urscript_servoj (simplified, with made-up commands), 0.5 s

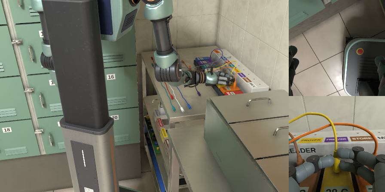R joints 0 8 66 89 57 25, 490 -502 958, 50 -86 -10, -86 -51 1, 4, tips 0 -12 130, 12 8 131, -12 10 131. L joints -6 2 32 -1 -18 91, 215 264 607, 15 3 -99, 0 -100 -3, 126, tips 0 75 145, 12 -74 147, -12 -74 147. Torso joints 907. Base. Camera -962 -594 1641, 81 32 -49, 35 -93 -3
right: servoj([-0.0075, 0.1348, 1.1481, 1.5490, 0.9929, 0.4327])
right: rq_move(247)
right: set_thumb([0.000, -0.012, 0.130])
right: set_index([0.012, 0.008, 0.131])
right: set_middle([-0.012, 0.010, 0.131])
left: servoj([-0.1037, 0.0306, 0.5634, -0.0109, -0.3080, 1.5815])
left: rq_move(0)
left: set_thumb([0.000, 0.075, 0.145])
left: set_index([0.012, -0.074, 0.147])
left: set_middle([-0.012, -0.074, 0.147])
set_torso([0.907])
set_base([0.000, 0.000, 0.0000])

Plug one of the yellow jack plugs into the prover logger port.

right: servoj([0.0140, 0.1252, 1.0798, 1.5128, 0.9946, 0.4860])
right: rq_move(255)
right: set_thumb([0.000, 0.002, 0.121])
right: set_index([0.012, -0.003, 0.125])
right: set_middle([-0.012, -0.003, 0.124])
left: servoj([-0.1038, 0.0301, 0.5659, -0.0137, -0.3110, 1.5839])
